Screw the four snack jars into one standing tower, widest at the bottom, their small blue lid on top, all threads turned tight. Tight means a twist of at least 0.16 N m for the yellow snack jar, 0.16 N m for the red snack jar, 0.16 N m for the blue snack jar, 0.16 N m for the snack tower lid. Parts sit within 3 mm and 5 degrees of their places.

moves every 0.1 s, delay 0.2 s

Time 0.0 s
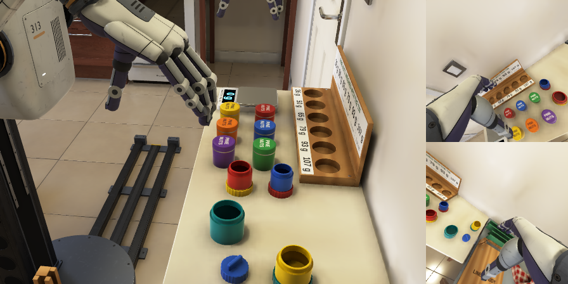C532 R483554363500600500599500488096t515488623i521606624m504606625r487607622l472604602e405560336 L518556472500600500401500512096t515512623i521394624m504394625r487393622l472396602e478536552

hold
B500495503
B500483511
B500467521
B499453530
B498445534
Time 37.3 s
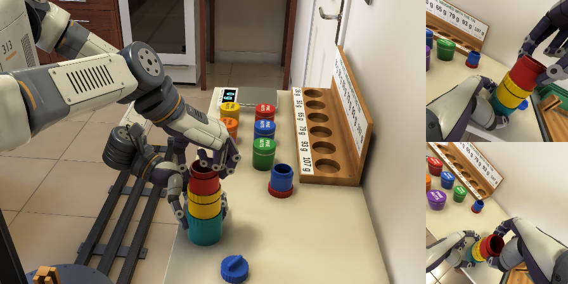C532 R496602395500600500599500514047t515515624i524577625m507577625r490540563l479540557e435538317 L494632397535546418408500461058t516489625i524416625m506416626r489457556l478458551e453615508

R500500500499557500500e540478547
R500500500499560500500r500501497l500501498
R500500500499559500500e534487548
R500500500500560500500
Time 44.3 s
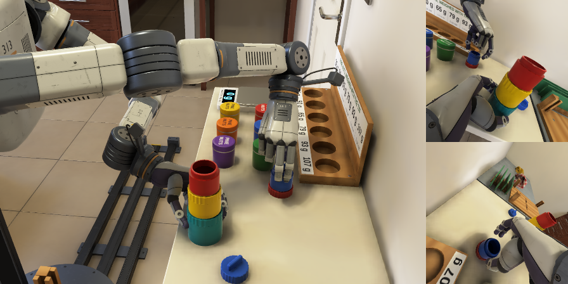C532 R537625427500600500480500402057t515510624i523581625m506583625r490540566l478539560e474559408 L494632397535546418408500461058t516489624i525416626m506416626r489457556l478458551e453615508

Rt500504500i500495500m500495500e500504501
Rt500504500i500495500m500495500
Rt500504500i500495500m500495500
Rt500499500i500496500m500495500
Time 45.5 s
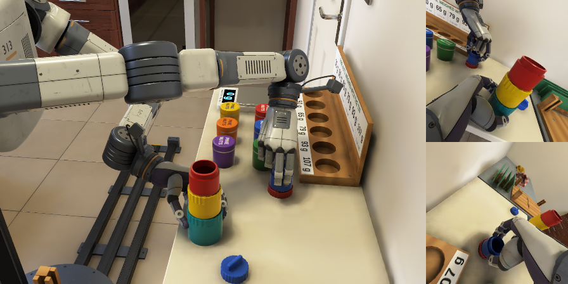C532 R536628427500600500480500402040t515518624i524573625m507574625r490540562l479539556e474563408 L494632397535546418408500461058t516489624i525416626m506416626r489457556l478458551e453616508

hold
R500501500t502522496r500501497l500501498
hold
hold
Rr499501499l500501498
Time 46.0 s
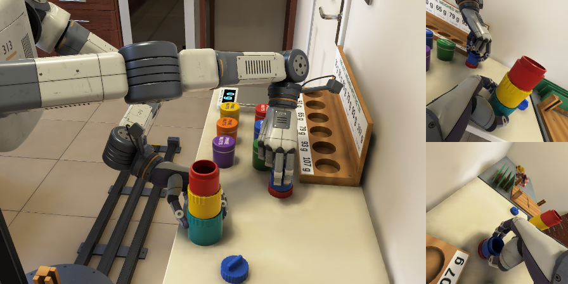C532 R536628427500600500480500402040t515518624i524572625m506573625r491540559l479540553e474563408 L494632397535546418408500461058t516489624i525416626m506416626r489457556l478458551e453616508

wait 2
R499494500500497500500r500501499
R499486499500493500500e504488483
R496473496500486500500e505472469
R491464492500479500500e504460457
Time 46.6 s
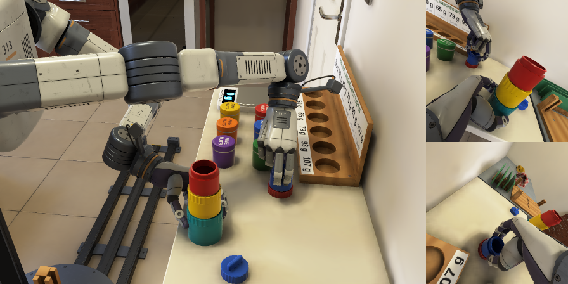C532 R536628427500600500481500402040t515518624i524572625m506573625r490542556l478542551e474563407 L494632397535546418408500461058t516489624i525416626m506416626r489457556l478458551e453616508

R484457487500473500500e499450446
R478455483500468500500e493450439
R473453479500464500500
R470450477500461501500
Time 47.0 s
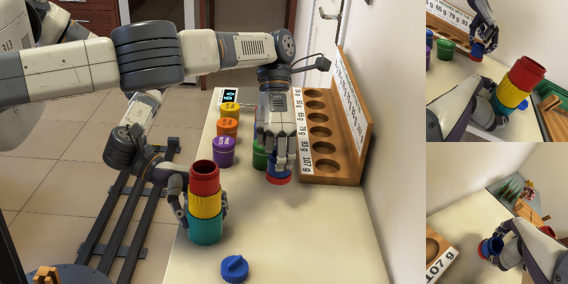C532 R533615425501600500507500400040t515518625i524572625m506573625r490542556l478542551e475549392 L494632397535545418408500461058t516489624i525416626m506416626r489457556l478458551e453615508

R466448475500456501500
R462452471500452501500
R458462468499449501500
R455474465499448500500e449504412
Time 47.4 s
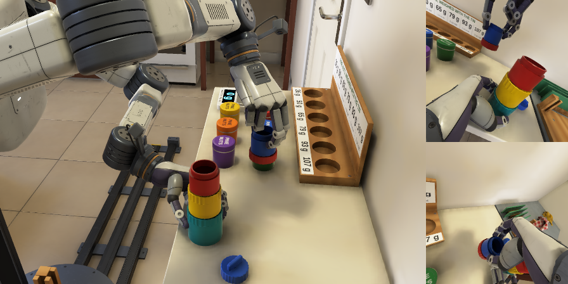C532 R522595416501600501556500417040t515518625i524572625m506573625r490542556l478542551e467530366 L494632397535546418408500461058t516489624i525416626m506416626r489457556l478458551e453615508

R455486465500449500500
R459493467500453501500
R467498474500460501500
R479503484500470500500
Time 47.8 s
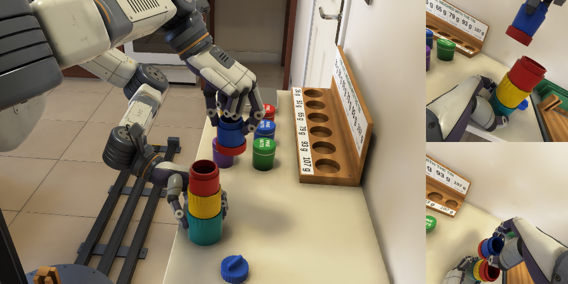C532 R505583403501600500596499472040t515518625i524572625m506573625r490542556l478542551e448529333 L494632397535546418408500461058t516489624i525416626m506416626r489457556l478458551e453615508

R490506492500481500500
hold
hold
hold
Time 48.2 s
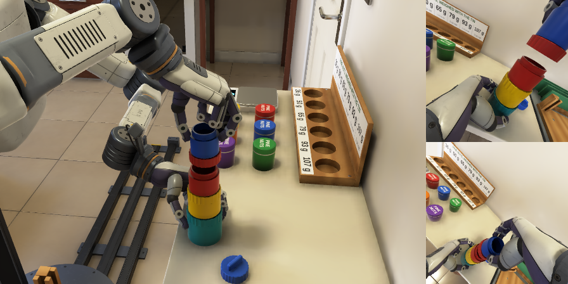C532 R496584395501600501599499516040t515518625i524572625m506573625r490542556l478542551e433539316 L494632397535546418408500461058t516489624i525416626m506416626r489457556l478458551e453615508

R500504500500500501500
R500509500
R500511501 Lt503468494i497519497
R500510501
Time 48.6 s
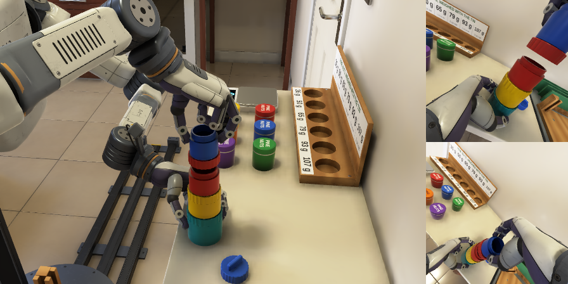C532 R496584395501600501598499517040t515518625i524572625m506573625r490542556l478542551e433540316 L494632397535546418408500461058t516489624i525416626m506416626r489457556l478458551e453615508

R500508500
R500507499500501500500
R500505499500510500500e505494505
R500503500499522500500e513487512
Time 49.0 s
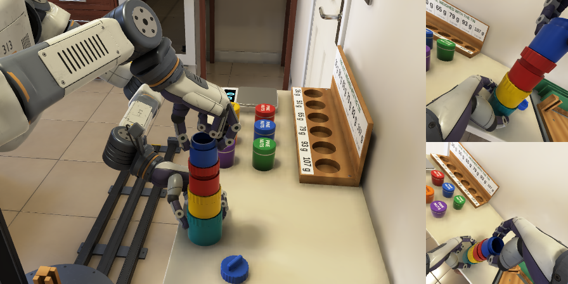C532 R495588396500600501598500518040t515518625i524572625m506573625r490542556l478542551e434541316 L494632397535546418408500461058t516489624i524416625m506416626r489457556l478458551e453615508

R501503500499539500500
R501503500499553500500e535475537
R501503499500561500500
R501503499499562500500e537475550
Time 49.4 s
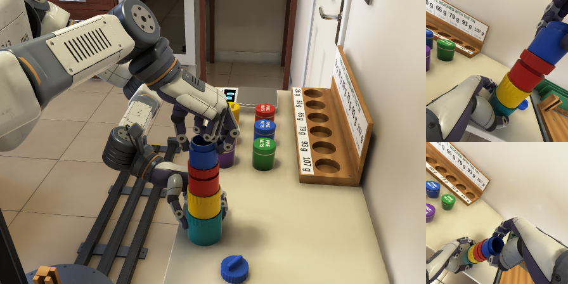C532 R495589395500600500600500499040t515518624i524572625m506573625r490542556l478542551e438537320 L494632397535546418408501461058t516490624i524417625m506416625r489457556l478458551e453615508

R501503499499562500500e529466557
R500503499499562500500t504522495i498489498m500489497r500501500e520463557
R500502499499562500500e514469552
R500502498499563500500
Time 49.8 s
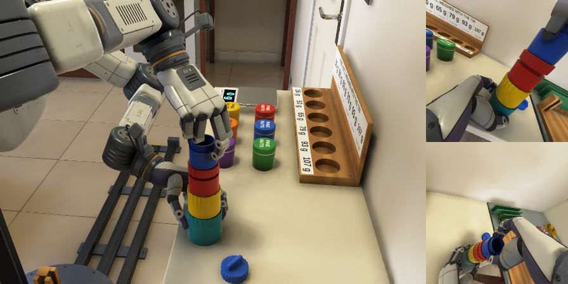C532 R496589395500600500562500421040t514518624i524572625m506573625r490542556l478542551e452526338 L494632397535546418408500461058t516490624i524417625m506416625r489457556l478458551e453615508

R500502498499562501500e516499531
R500503498500562501500
R500502499500562500500
R499502499499562500500e508509505 Lt502467493i499517497
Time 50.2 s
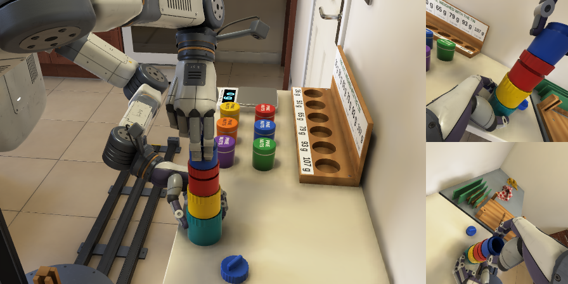C532 R496589395500600499484500401040t516518624i523572625m506573625r490543556l478542551e457519355 L494632397535545418408500461058t516490624i524417625m506416625r489457556l478458551e453615508

R500503500499562501500
R500502500500563500500
R500502499500563500500
R499502499500563500500
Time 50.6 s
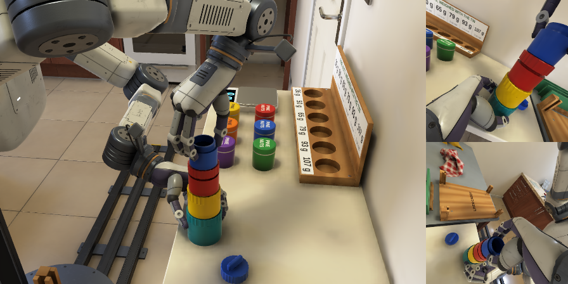C532 R495589395500600499416499445040t516518624i523572625m506573625r490543556l478542551e460522357 L494632397535546418408500461058t516490624i524417625m506416625r489457556l478458551e453615508

R500502500501562500500t501522496e485512462
R500502501501562500500e480519452
R500502500501563500500e474520449
R500502500500562500500e468518450
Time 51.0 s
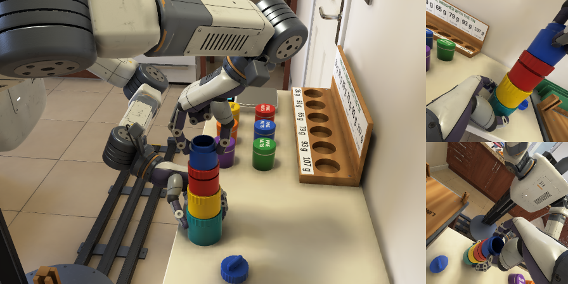C532 R495590395500600499403500525040t516518624i523572625m506573625r490543556l478542551e457525347 L494632397535546418408500461058t516490624i524417625m506416625r489457556l478458551e453615508

R500502500500562500500
R500502501501560500500e461514457
R501502500501549500500
R501502500501536500500e476510478
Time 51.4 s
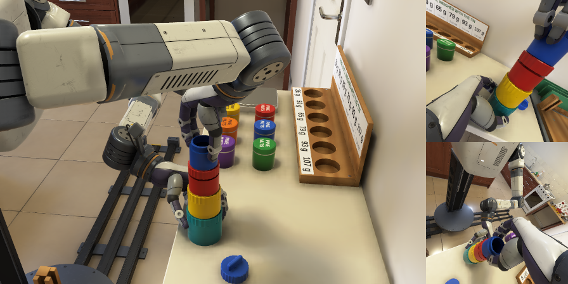C532 R495590395499600499453501588040t515518625i523572625m506573625r490543556l478542551e446531329 L494632397535546418408500461058t516490624i524416625m506416625r489457556l478458551e453615508

R501502500501520500500
hold
hold
hold
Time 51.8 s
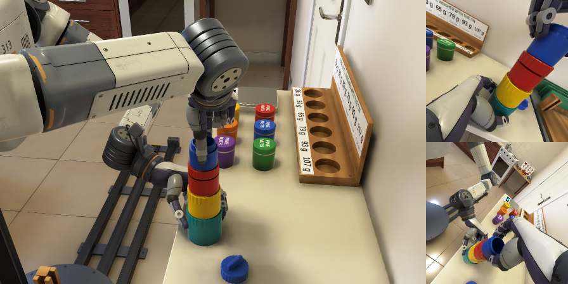C532 R495590395499600500503500600040t515518625i523572625m506573625r490543556l478542551e436535319 L494632397535546418408500461058t516490624i524416625m506416625r489457556l478458551e453615508

Rt501511498i499495499m500495498
R500501500t499500500i500499500m500499500
R501500500500501500500t500498500i500502500m500502500
R501500500500499500500t500496500i500504500m500504500
R501500500500490500500t501491500i500511500m500510500r500499502l500499501
R500500500500478500500t501492500i500511500m500510500r500500504l500498505
R500500500500461500500t500496500i500507500m500506500r500499505l500499504
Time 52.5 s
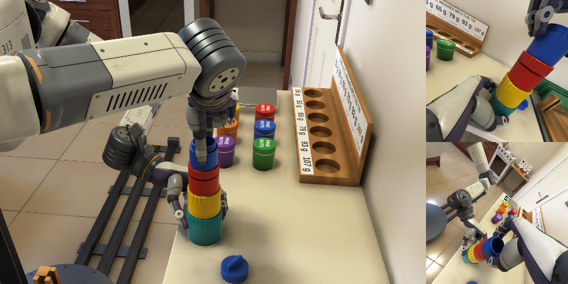C532 R495590395499600500503500600047t514514624i523575625m506577625r490543556l478542551e435535319 L494632397535546418408500461058t516490624i524417625m506416625r489457556l478458551e453615508

R500500500500448500500r500499503l501498504
R500500500500441500500t500502500r500497504l501499504
R500500500500438500500l501499504e538499540
R500499500500438500500r500498503
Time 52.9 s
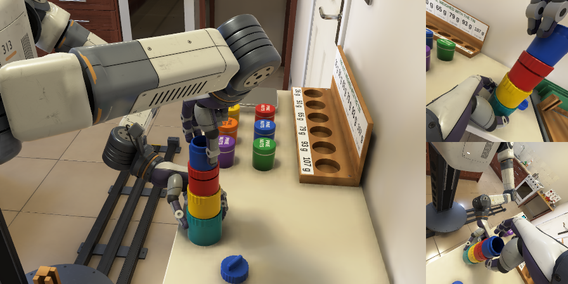C532 R495590395500600500459500591061t515508625i523584625m506584625r490542561l478540555e445537325 L494632397535546418408500461058t516490624i524417625m506416625r489457556l478458551e453615508

R500499500499438500500r500500502
R500500499499439500500l500500501e522492538
R500500499499438500500r500501501e514479538
R500499499499438500500r500500501e506470535
